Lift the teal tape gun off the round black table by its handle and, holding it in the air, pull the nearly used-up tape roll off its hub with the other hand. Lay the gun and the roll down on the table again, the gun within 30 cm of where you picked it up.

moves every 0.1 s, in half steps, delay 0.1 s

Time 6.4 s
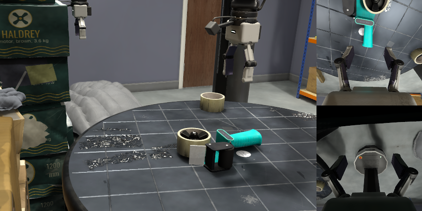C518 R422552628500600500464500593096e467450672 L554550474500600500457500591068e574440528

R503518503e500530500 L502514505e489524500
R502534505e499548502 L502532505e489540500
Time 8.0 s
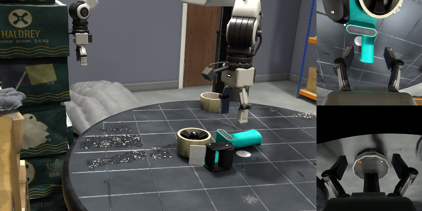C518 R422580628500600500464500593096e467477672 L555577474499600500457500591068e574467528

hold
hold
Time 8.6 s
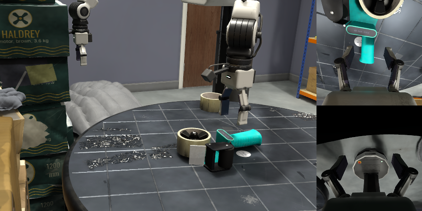C518 R422580628500600500464500593096e467477672 L554581474500600500457500590068e570471529

L499570497
L499570497
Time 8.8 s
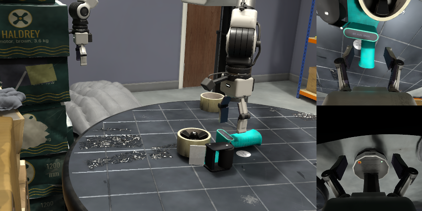C518 R422580628500600500464500593096e467477672 L554587473500600500457500590068e564478530

L496560499
L492540499
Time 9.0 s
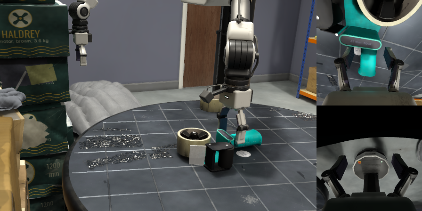C518 R422580628500600500464500593096e467477672 L554594472500600500457500590068e561486531

L487524499
L491508501
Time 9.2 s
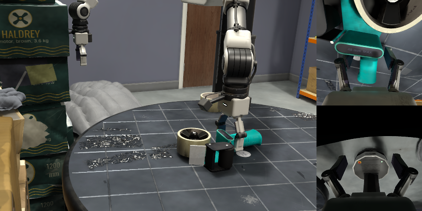C518 R422580628500600500464500593096e467477672 L553597472500600500457500590068e559491532

L497500503
hold
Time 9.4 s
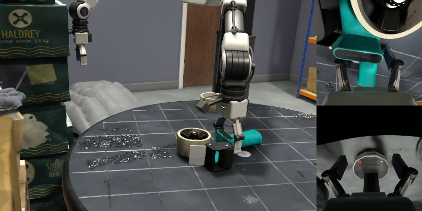C518 R422580628500600500464500593096e467477672 L552598472500600500457500590068e559493533

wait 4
L503496503
hold
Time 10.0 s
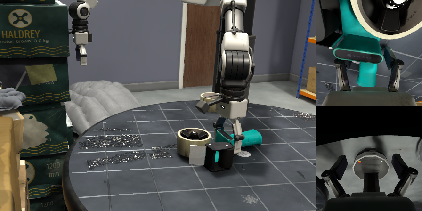C518 R422580628500600500464500593096e467477672 L552598472500600500457500590068e559493533

hold
hold
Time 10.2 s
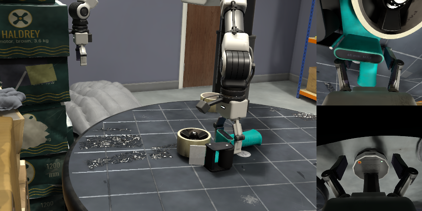C518 R422580628500600500464500593096e467477672 L552598472500600500457500590068e559493533

L500496504500500500460
L498496506500500500460
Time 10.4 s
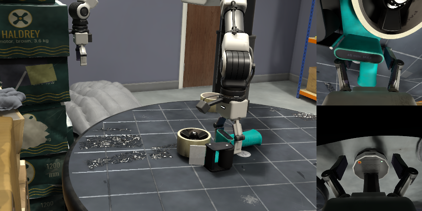C518 R422580628500600500464500593096e467477672 L552598472500600500457500590068e559493533

L498496506500500500460
L500496506500500500460
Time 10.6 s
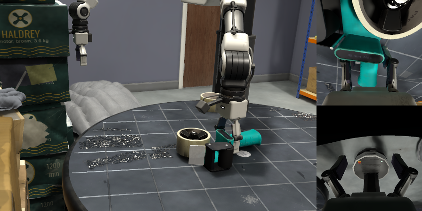C518 R422580628500600500464500593096e467477672 L552598472500600500457500590038e559493533

L502496505498500499490
L502496505498500499490
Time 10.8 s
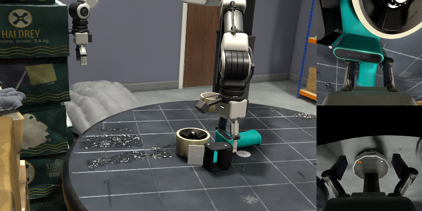C518 R422580628500600500464500593096e467477672 L552598472500600500457500590038e558493533

L502496505500500500490
L502496505500500500500
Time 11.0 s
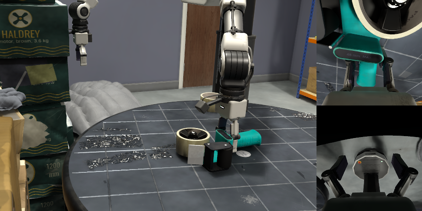C518 R422580628500600500464500593096e467477672 L552598472500600500457500590038e558493533

hold
L500496504
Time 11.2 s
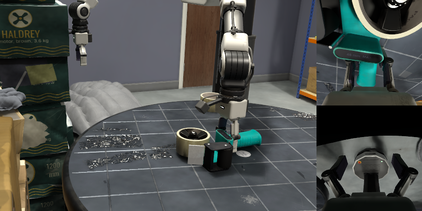C518 R422580628500600500464500593096e467477672 L552598472500600500457500590038e558493533

hold
hold
